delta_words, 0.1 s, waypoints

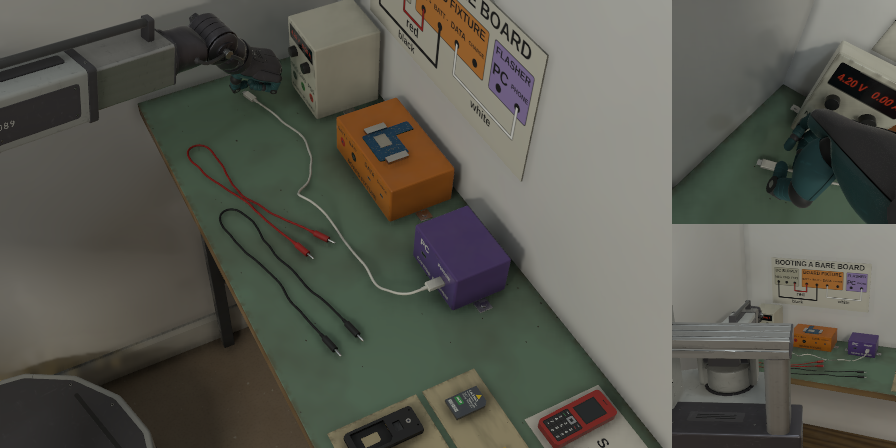R -172 1111 1337, -20 96 20, 86 7 51, 5, tips 18 29 103, 19 63 104, 6 36 85, -8 31 77, -18 32 69. Camera 1994, -1 75 66, 100 1 0

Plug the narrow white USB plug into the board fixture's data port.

R down 6 ccw 4 open 2t500500500i499504501m500501501r499500501l500500501
